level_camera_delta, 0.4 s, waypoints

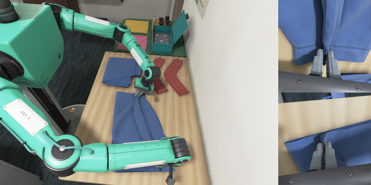R 113 752 187, -21 98 0, -98 -21 -1, 5. L 13 768 612, -37 93 0, -93 -37 0, 8. Base. Camera 804, 2 77 63, 100 -3 0

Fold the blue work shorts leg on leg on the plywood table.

R520525500500500500495 L500500501500500500496 B500500500
